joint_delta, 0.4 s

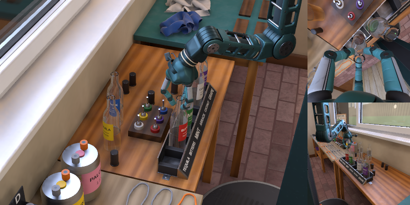R joints -52 -9 120 -17 -75 -155, 290 218 205, 0 0 -100, -90 -44 0, 26, tips 0 -21 152, 20 11 152, -18 10 152. Torso joints 802. Base. Camera -208 1405 1174, 36 -71 -60, -88 -46 3

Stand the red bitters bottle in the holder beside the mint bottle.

R500500500500500500519t500491500i506504500m489506500 B500500500
